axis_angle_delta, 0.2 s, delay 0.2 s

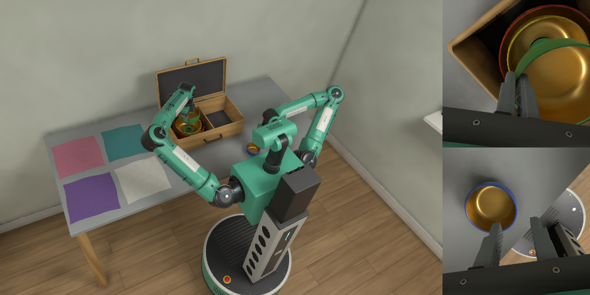R 330 -190 906, 1 1 -100, -70 -71 -1, 35. L 605 169 993, 1 -1 -100, 70 -71 2, 4. Base. Camera -589 790 2293, 53 -40 -75, -50 -86 11

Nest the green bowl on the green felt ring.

right position: 0.0 0.0 0.0
left position: 0.5 -0.4 -4.4; rotation: -0.57 -0.44 0.70 0.9; gripper: 0.0
